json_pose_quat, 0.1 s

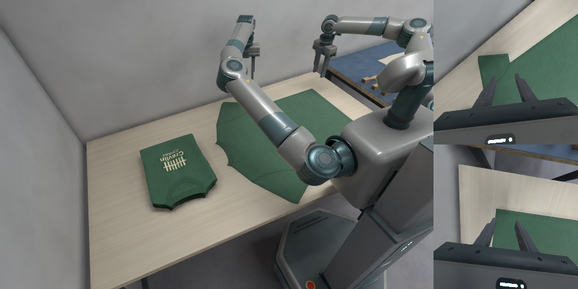R 689 -272 137, 0 0 -100, -100 0 0, 53. L 736 155 216, -1 0 -100, -47 -88 0, 53. Base. Camera -280 659 897, 67 -20 -72, -37 -93 -9
{"right": {"position": [0.689, -0.272, 0.137], "rotation": [0.001, 0.708, -0.706, -0.002], "gripper": 0.053}, "left": {"position": [0.736, 0.155, 0.216], "rotation": [0.000, -0.971, 0.241, 0.003], "gripper": 0.053}, "base": [0.000, 0.000, 0.000]}

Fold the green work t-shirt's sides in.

{"right": {"position": [0.694, -0.272, 0.116], "rotation": [0.000, 0.708, -0.706, -0.002]}, "left": {"position": [0.752, 0.187, 0.191], "rotation": [0.001, -0.939, 0.345, 0.003]}}
